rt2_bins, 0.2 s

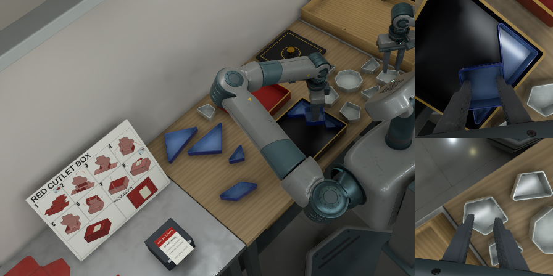R 429 -436 950, 0 0 -100, 53 85 0, 34. L 449 -69 952, 0 0 -100, 81 -58 0, 43. Base. Camera -387 722 2419, 55 -23 -80, -56 -81 -15

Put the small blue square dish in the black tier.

0 128 128 120 128 128 128 187 128 129 121 128 128 128 163 128 128 128
